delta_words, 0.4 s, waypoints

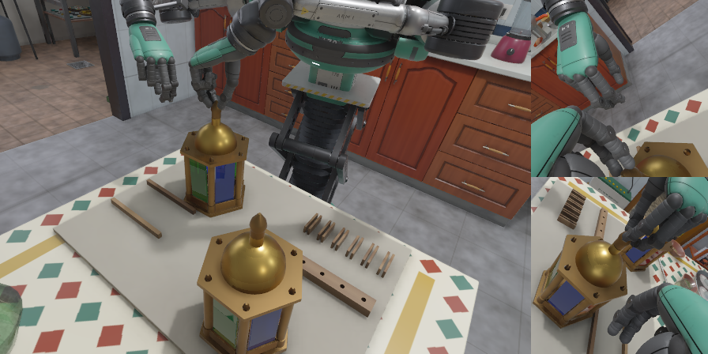R -202 294 678, -4 100 -4, 59 -1 -81, 30, tips 14 24 124, 24 69 125, 7 69 125, -10 41 65, -21 39 59. L -71 263 589, -2 100 1, 90 2 -43, 7, tips 14 -35 124, 23 -56 125, 6 -58 125, -10 -41 61, -22 -40 55. Base. Camera 515, 6 60 80, 99 -10 0

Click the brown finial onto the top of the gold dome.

R left 1 down 1 near 1 tipaway 0 open 1t500500500i500500500m500500500r500500499l500500500 L right 1 down 5 near 1 tipaway 0 close 7t501492498i499502499m500505498r500500501l501500501 B500500500
